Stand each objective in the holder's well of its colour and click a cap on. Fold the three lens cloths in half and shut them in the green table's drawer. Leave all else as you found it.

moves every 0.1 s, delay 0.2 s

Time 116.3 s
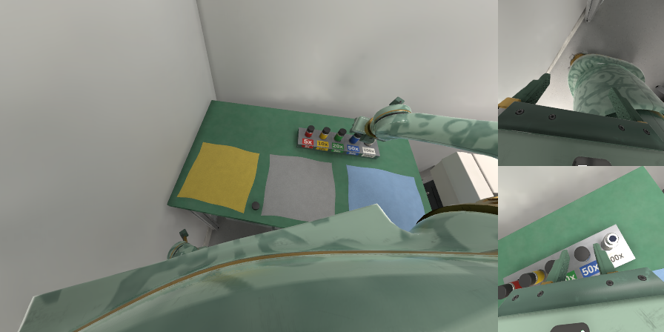C561 R607625353524582552591500458046e630545272 L449698250500600500597500523110e447604188

R497478500
R492473498500499500500
R478479494498493500500
R463489491495487500500
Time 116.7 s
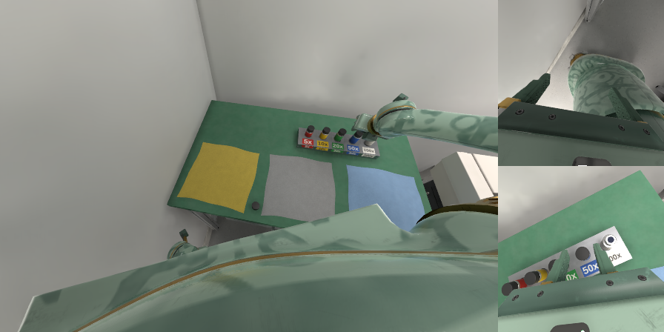C561 R606620353524582552591500458046e631542272 L449698250500600500597500523110e447604188

R453497489494484500500
R448501488494483500500
R447503486494483500500
R447502486494483500500
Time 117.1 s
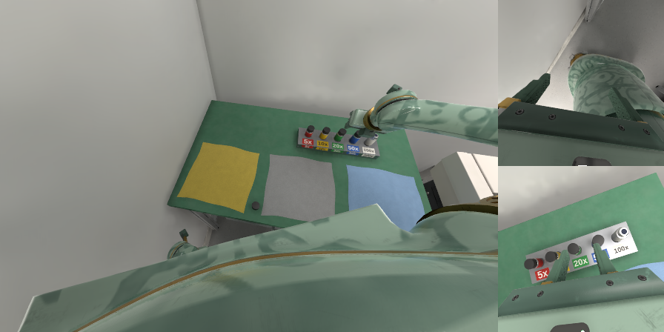C561 R593614350516584551596498472046e631542272 L449698250500600500597500523110e447604188

R448502486494483500500
R448503486494483501500
R448503486494483501500
R447502486494483500500
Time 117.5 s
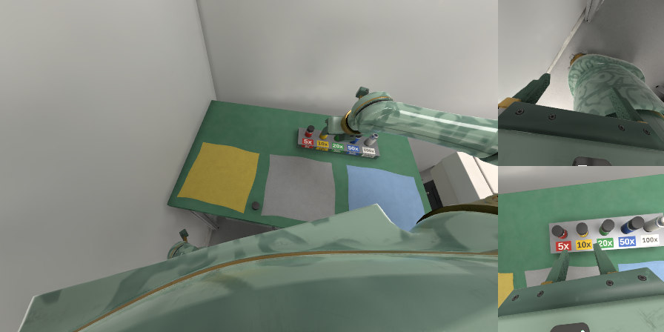C561 R571615344504589546600497497046e626553277 L449698250500600500597500523110e447604188

R447502486494483500500
R448502485494483501500
R453504480495484501500
R458506473497485500500
